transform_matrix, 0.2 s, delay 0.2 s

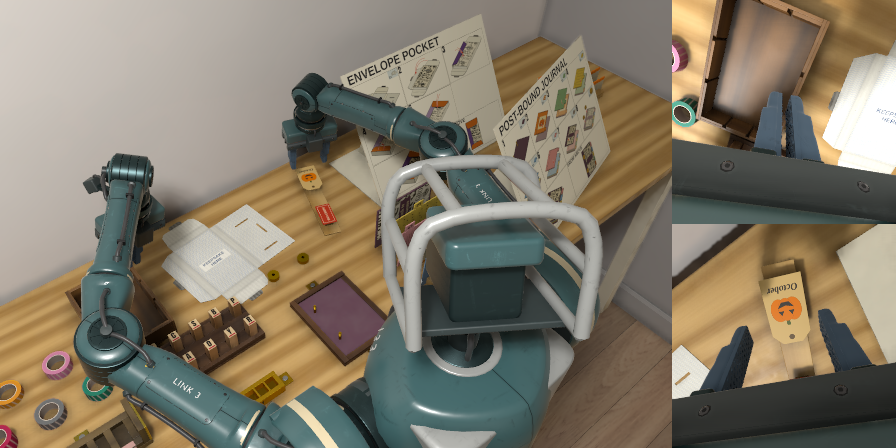R 674 -219 79, 17 -5 -98, -32 -95 0, 62. L 602 237 129, 11 19 -98, 15 -97 -17, 6. Base. Camera -224 403 1010, 54 -42 -72, -62 -79 0
right matrix: 0.931 -0.320 0.173 0.674 -0.315 -0.947 -0.055 -0.219 0.182 -0.004 -0.983 0.079; gripper: 0.062
left matrix: 0.982 0.152 0.112 0.602 0.129 -0.974 0.189 0.237 0.138 -0.171 -0.976 0.129; gripper: 0.006
base: 0.000 0.000 0.000

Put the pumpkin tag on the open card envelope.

right matrix: 0.929 -0.320 0.186 0.675 -0.315 -0.947 -0.053 -0.219 0.193 -0.009 -0.981 0.065
left matrix: 0.982 0.152 0.114 0.602 0.129 -0.973 0.190 0.236 0.140 -0.171 -0.975 0.129; gripper: 0.008
